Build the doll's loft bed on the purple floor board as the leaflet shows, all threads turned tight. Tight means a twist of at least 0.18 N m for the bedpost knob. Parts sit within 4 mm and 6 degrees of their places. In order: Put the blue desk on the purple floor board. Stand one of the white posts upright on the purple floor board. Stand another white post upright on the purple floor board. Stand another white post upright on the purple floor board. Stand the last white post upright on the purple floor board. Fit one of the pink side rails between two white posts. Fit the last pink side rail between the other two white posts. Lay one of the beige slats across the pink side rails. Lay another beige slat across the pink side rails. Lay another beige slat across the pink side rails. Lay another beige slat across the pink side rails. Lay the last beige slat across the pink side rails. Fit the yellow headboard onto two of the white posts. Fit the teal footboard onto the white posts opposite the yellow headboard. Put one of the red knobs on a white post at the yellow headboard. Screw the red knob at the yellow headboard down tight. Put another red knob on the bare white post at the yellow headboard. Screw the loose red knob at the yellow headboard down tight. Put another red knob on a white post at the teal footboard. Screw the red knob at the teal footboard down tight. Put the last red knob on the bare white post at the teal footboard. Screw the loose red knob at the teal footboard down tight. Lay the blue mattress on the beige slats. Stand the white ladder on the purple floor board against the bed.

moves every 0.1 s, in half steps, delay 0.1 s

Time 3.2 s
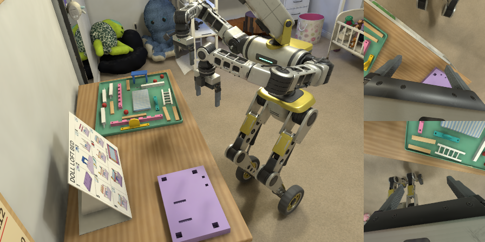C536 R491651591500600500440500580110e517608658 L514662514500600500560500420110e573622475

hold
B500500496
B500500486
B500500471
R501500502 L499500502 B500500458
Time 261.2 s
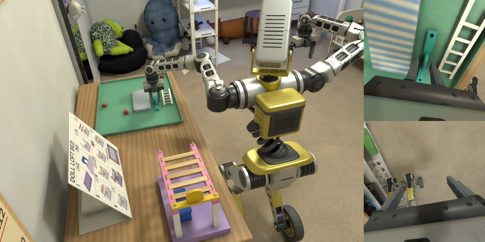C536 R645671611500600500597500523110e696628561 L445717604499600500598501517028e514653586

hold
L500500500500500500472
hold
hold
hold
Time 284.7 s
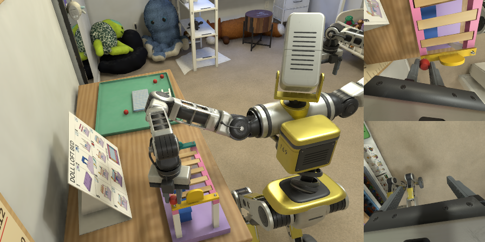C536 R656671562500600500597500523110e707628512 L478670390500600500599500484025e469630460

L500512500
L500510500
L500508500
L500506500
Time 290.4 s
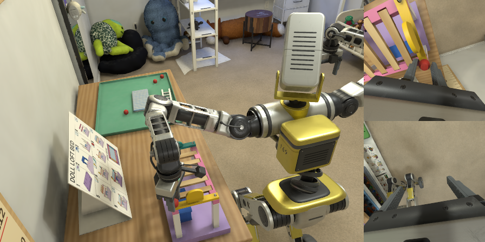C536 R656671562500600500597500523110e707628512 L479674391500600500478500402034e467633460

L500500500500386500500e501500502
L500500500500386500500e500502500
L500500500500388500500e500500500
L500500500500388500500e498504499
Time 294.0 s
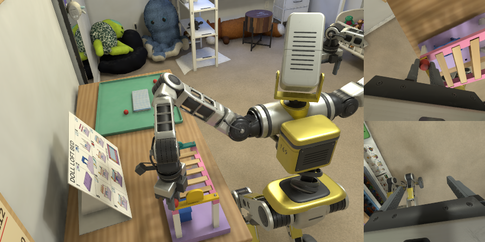C536 R656671562500600500597500523110e707628512 L479674390500600500551500586025e477615463

L500500500500606500500
L500500500500566500500
L500500500500524500500
hold
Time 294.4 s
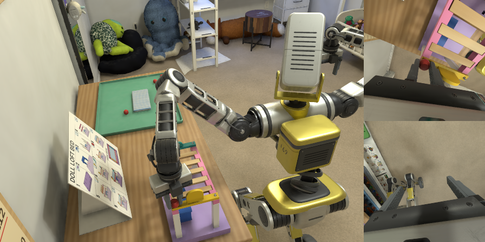C536 R656671562500600500597500523110e707628512 L479674390500600500591500540025e481611462

hold
L501500502500450500510
L501500502500402500509e468540503
L500500500502386499500
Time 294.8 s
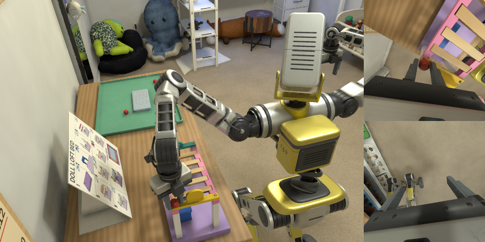C536 R657671562500600500597500523110e707628512 L479674391500600500585500553031e480612462

L499500498500386500500
L500500500500384500500
L500500500500384500500e472544496
L500500500500386500500
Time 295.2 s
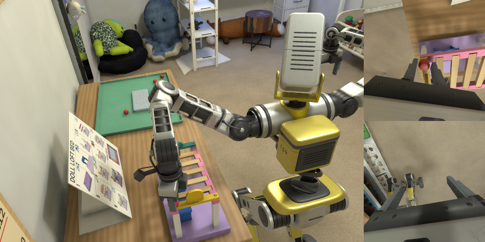C536 R656671562500600500597500523110e707628512 L479674391500600500503500600034e473621462

L500502500500386500500
L500500500500384500500
L500500500500384500500e485538490
L500500500500386500500e490526493
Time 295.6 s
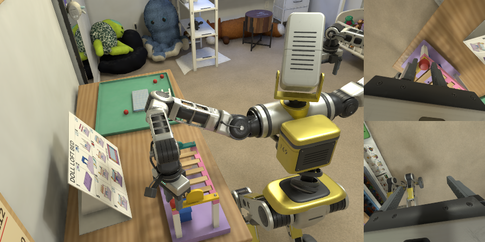C536 R656671562500600500597500523110e707628512 L479674391500600500433500574034e468630461

L500500500500386500500e497508497
L500500500500384500500e500500500
L500502500500384500500e500500500
L500500500500386500500e500500500
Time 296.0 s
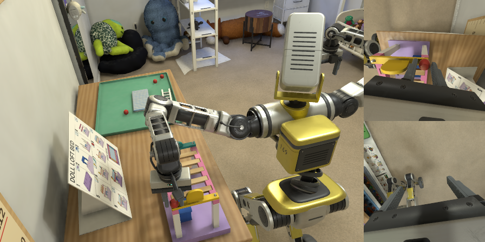C536 R656671562500600500597500523110e707628512 L479674391500600500400500495034e467633460

L500500500500386500500e500500500
L500500500500384500500e500500500
L500500500500384500500e499500498
L500500500500386500500e499500498
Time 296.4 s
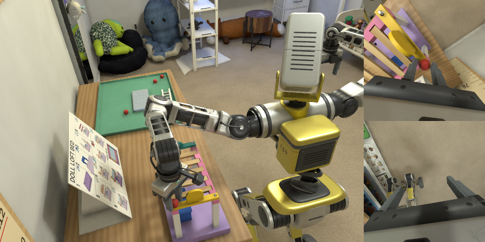C536 R656671562500600500597500523110e707628512 L479674391500600500449500414034e467633460

L500500500502386499500e499500498
L500500500500384500500e501500496
L500500500500384500500e500500500
L500500500500384500500e502494501
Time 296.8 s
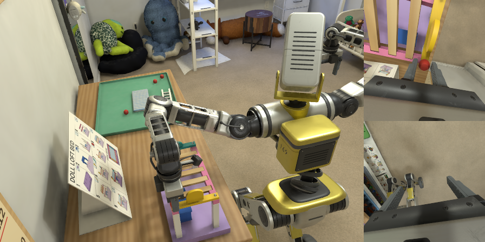C536 R656671562500600500597500523110e707628512 L479674390500600500523500403034e467634460

L500500500500386500500e500500500
L500500500500386500500
L500500500500392500500
L500500500500432500500
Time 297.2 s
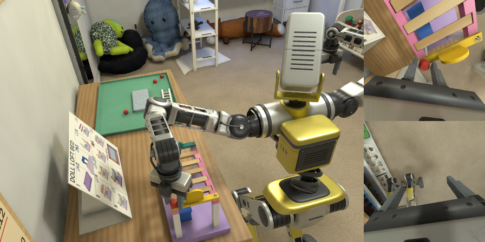C536 R656671562500600500597500523110e707628512 L479674391500600500594500465034e466635460

hold
hold
hold
L500500500500548500466
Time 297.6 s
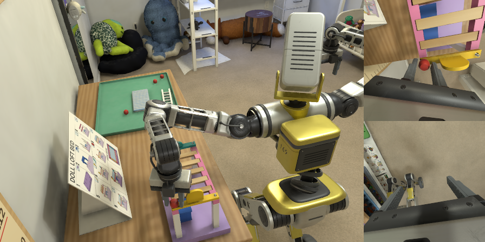C536 R656671562500600500597500523110e707628512 L479674391500600500599500484034e466637459

L500500500500598500500
L500500500500614500500
L498500501500616500500
L498500501500616500500
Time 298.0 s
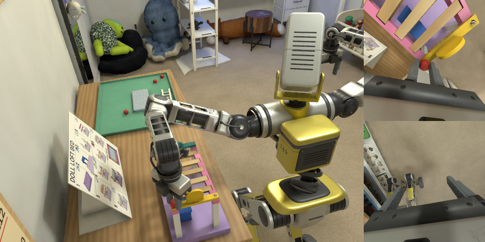C536 R656671562500600500597500523110e707628512 L479674390500600500566500425025e467633461

L500500500500616500500
L500500500502616501500
L500500500502614499500
L499500502500614500500
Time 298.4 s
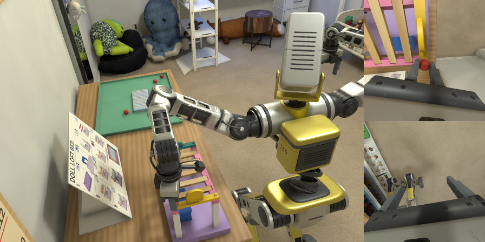C536 R656671562500600500597500523110e707628512 L479674390500600500484500401025e471625462

L499500502500616500500e532452503
L501500502502616499500e527462498
L500500500502614499500e516480497
L500500500502614499500e504494499
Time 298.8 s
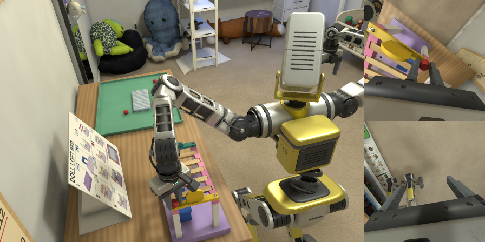C536 R656671562500600500597500523110e707628512 L479674390500600500414500450025e476616463

L501500502502616499500e499500498
L501500502500616500500e498504501
L501500502500616500500e500500500
L500500500502614499500e499500498
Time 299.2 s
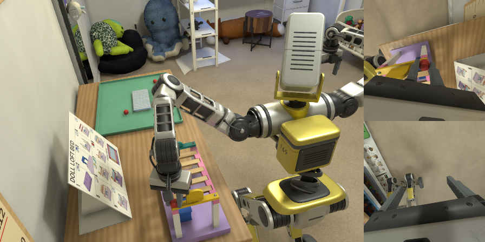C536 R656671562500600500597500523110e707628512 L479675391500600499406500534025e477616463

L500500500502614499500e499500498
L500500500500616500500e504496499
L500500500500616500500e502496499
L500500500500616500500e498502499
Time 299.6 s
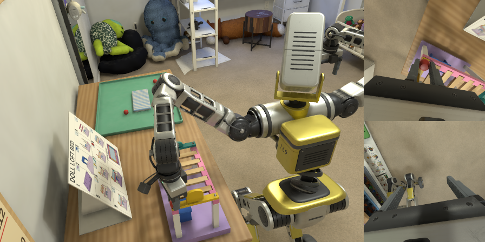C536 R656671562500600500597500523110e707628512 L478675391500600500466500594025e477615463

L500500500500616500500e498504499
L500500500500616500500e504496499
L500500500500614500500e504496499
L500500500500614500500
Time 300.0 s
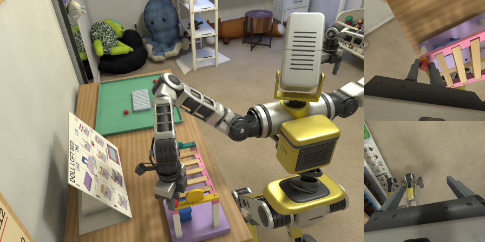C536 R656671562500600500597500523110e707628512 L479675391500600500541500591025e477615463

L500500500500608500500e526470496
L500500500500568500500
hold
L500500500500504500500
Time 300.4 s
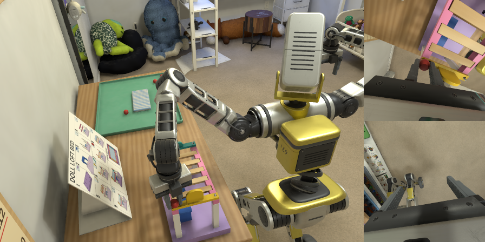C536 R656671562500600500597500523110e707628512 L479675391500600500592500540025e481611462

hold
hold
L500500500500450500510
L500500500500402500509
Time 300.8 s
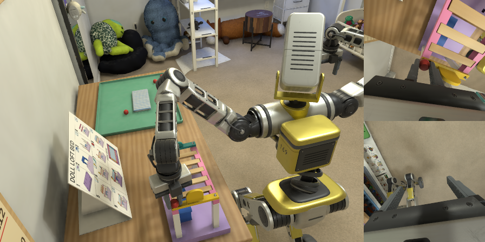C536 R656671562500600500597500523110e707628512 L479675391500600500590500544025e481610462

L500500500500386500500e465544502
L500500500501384502500
L500500500500384500500
L500500500500386500500e472544496
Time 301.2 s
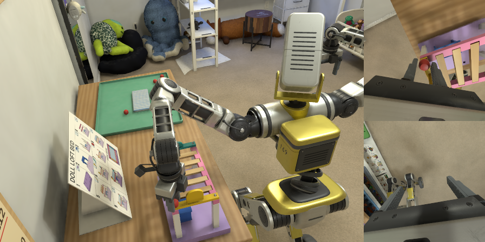C536 R656671562500600500597500523110e707628512 L479675390500600500524500597034e475619463

L500500500500386500500
L500500500500384500500
L500500500500384500500
L500500500500386500500
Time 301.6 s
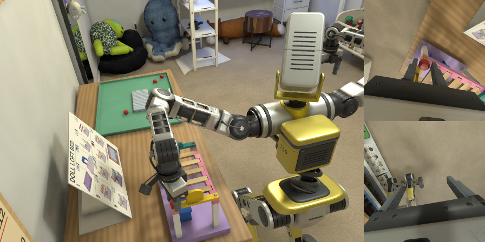C536 R656671562500600500597500523110e707628512 L479674391500600500441500581034e469628462

L500500500500386500500
L500500500500384500500e494514495
L500500500500384500500
L500500500500384500500e500500500
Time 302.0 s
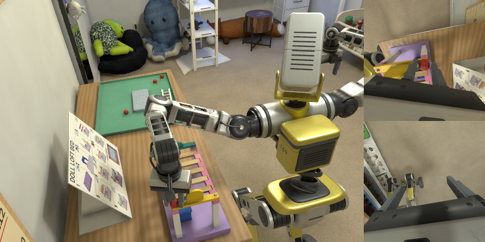C536 R656671562500600500597500523110e707628512 L478674391500600500400500506034e467633460

L500502500500384500500
L500500500500386500500e502494501
L500500500500386500500
L500498500500384500500e502496499
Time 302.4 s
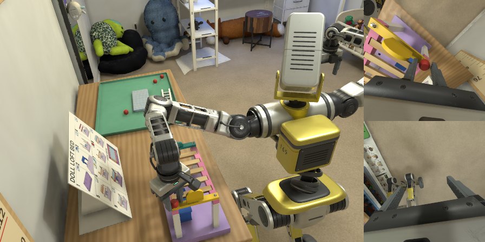C536 R656671562500600500597500523110e707628512 L478675391500600500431500427034e467634460

L500502500500384500500
L500500500500386500500e502496499
L500500500500384500500e500498500
L500498500500384500500e502496499
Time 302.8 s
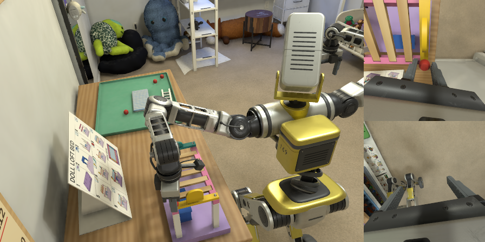C536 R656671562500600500597500523110e707628512 L479675391500600500512500401034e467634460

L500502500500384500500e499502498
L500500500500386500500e500500500
L500500500500386500500
L500500500500392500500
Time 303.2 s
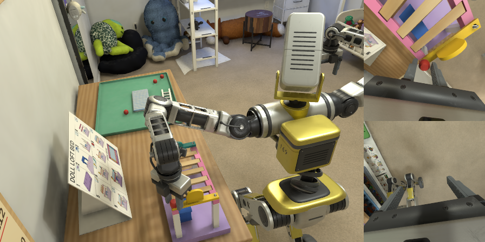C536 R656671562500600500597500523110e707628512 L479675391500600500584500446034e467634460

L500500500500432500500
hold
hold
hold
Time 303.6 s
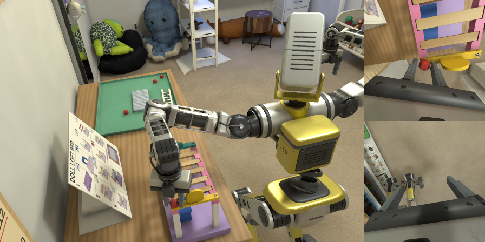C536 R656671562500600500597500523110e707628512 L479674391500600500599500484034e466637459

L500500500500548500466
L500500500500598500500e512468505
L500500500500614500500
L500500500500616500500
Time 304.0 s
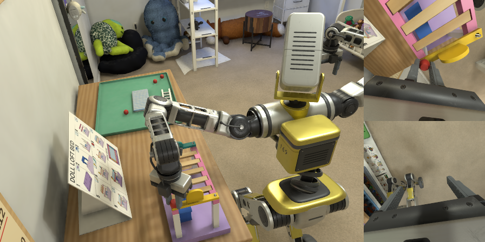C536 R656671562500600500597500523110e707628512 L479675390500600500581500441025e467634460

L500500500500616500500
L500500500500616500500
L500500500500616500500
L498500501500616500500
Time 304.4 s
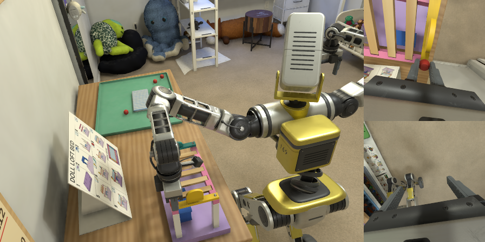C536 R656671562500600500597500523110e707628512 L479675390500600500506500400025e470626462

L498500501502616499500
L501500502502616499500
L501500502501616502500e521470500
L501500502501614502500e506492500
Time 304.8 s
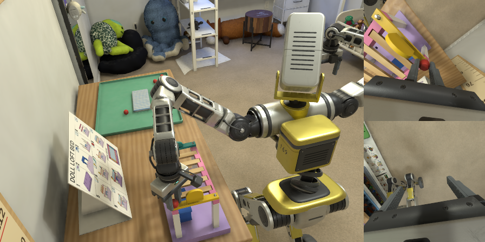C536 R656671562500600500597500523110e707628512 L479675390500600500426500432025e476617463

L500500500502614499500e501498498
L500500500502616499500e501498498
L501500502500616500500e500500500
L501500502500616500500e502496501
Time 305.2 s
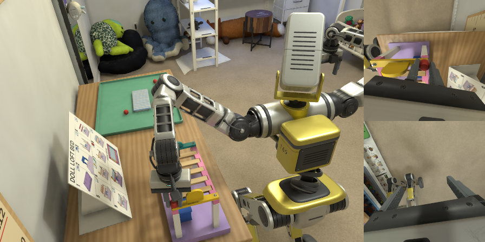C536 R656671562500600500597500523110e707628512 L479675390500600500401500513025e477616462

L500500500500616500500e502496499
L500500500502616499500e499502498
L500500500502616499500e498504499
L500500500500616500500e502498499
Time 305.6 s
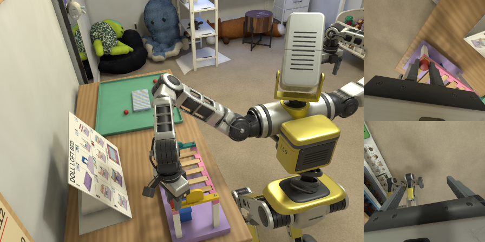C536 R656671562500600500597500523110e707628512 L479675390500600500447500585025e477616463

L501500502500616500500e504494501
L501500502500616500500e502498499
L500500500500616500500e498504499
L500500500502616499500e505494496
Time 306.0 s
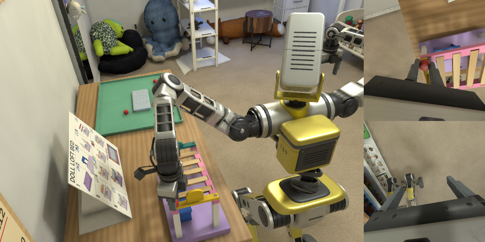C536 R656671562500600500597500523110e707628512 L479675391500600500532500595025e477615463

L500500500502616499500
L500500500500608500500
L500500500500568500500e520478496
hold
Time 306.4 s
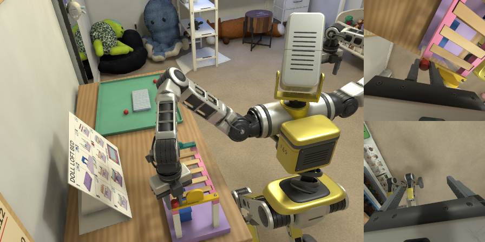C536 R657671562500600500597500523110e707628512 L479675390500600500591500542025e482610462

hold
hold
L500500500500454500510
L500500500500406500509
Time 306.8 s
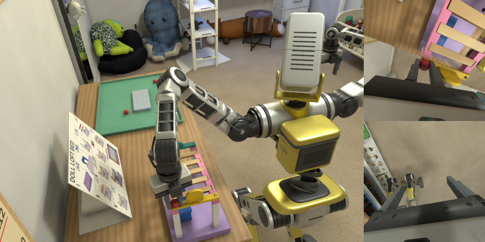C536 R656671562500600500597500523110e707628512 L479675390500600500591500542025e482610462

L500500500500390500500
L500500500500390500500e467544501
L500500500500390500500
L500500500500390500500
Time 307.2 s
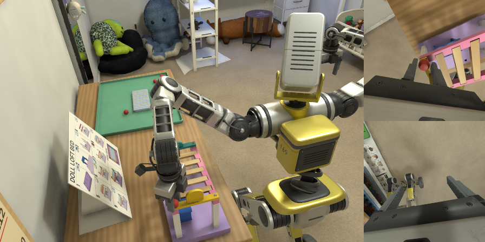C536 R656671562500600500597500523110e707628512 L479675391500600500530500595034e475618463

L500500500500390500500
L500500500500388500500e476542495
L500500500500388500500
L500502500500390500500
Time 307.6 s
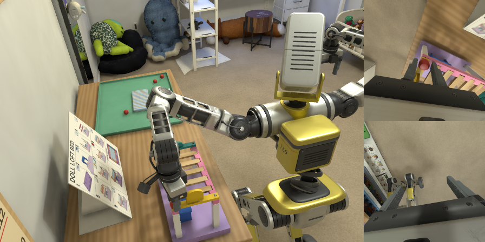C536 R656671562500600500597500523110e707628512 L479675391500600500448500586034e470626462

L500500500500390500500
L500500500500390500500
L500500500500390500500e495512497
L500500500500390500500
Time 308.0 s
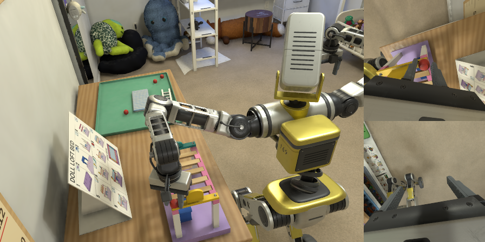C536 R656671562500600500597500523110e707628512 L478675391500600500404500529034e467633460

L500500500500390500500e502496499
L500500500500388500500
L500500500500388500500e502494501
L500500500500390500500
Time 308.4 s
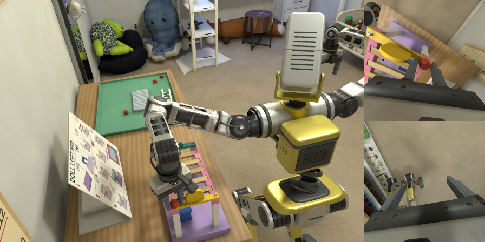C536 R656671562500600500597500523110e707628512 L479675391500600500421500439034e467634460

L500500500500390500500e502494501
L500500500500390500500
L500500500500390500500e500500500
L500502500500388500500e499502498
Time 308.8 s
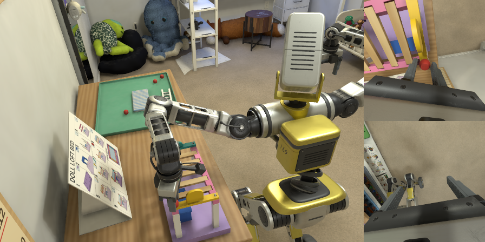C536 R656671562500600500597500523110e707628512 L479675391500600500493500400034e467634460

L500500500500390500500e502496499
L500500500502398499500e501498498
L500498500500436500500
L500500500500478500500
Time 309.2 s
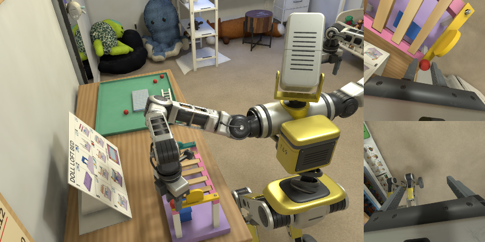C536 R656671562500600500597500523110e707628512 L479675391500600500564500424034e467634460

L500500500500496500500
hold
hold
L500500500500544500466
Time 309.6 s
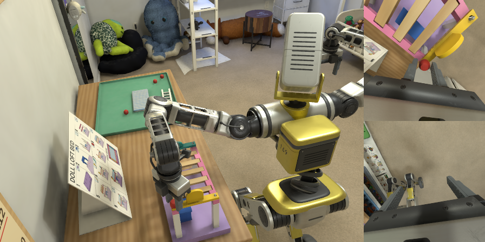C536 R656671562500600500597500523110e707628512 L479675391500600500568500427034e467634460

L500500500500588500500
L500500500500602500500
L500500500500604500500
L500500500500604500500
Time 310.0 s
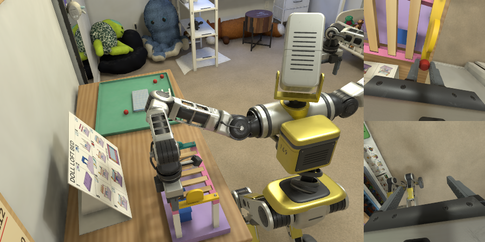C536 R656671562500600500597500523110e707628512 L479675390500600500513500401025e468630461

L500500500500602500500
L500500500500602500500
L499500502500604500500
L499500502500604500500
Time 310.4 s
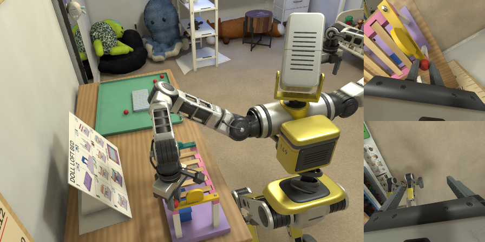C536 R656671562500600500597500523110e707628512 L479675390500600500439500421025e473622462

L500500500502602499500
L500500500502602501500e512482497
L500500500501604502500e500498500
L500500500500604500500e500500500
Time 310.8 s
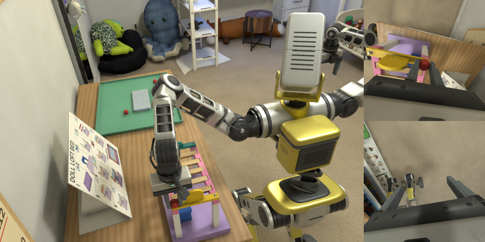C536 R656671562500600500597500523110e707628512 L479675390500600500401500487025e477616462

L500500500500602500500e500500500
L501500502500602500500e500500500
L501500502500596500500e502496501
L501500502500560500500
